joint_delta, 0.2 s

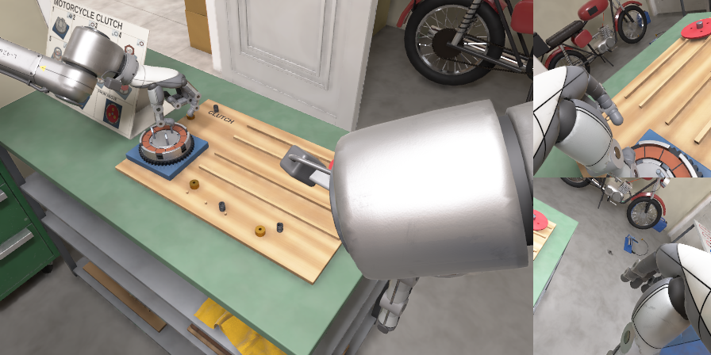R joints 81 93 -56 115 -94 75 -135, 535 -317 304, 0 0 -100, 100 0 0, 104, tips 9 -10 133, 25 112 135, 7 113 135, -11 113 131. L joints 53 85 -71 124 40 -37 72, 620 313 93, 11 -19 -98, -98 15 -14, 18, tips 15 -26 124, 17 -73 124, 7 -47 80, -11 -44 71. Torso joints 589. Camera 283 -392 659, 45 55 -71, 76 -65 -2

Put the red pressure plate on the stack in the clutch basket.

R503499501497502503498500 L551499476502531487497498t500498499i500501500m500500500r500500500 T497
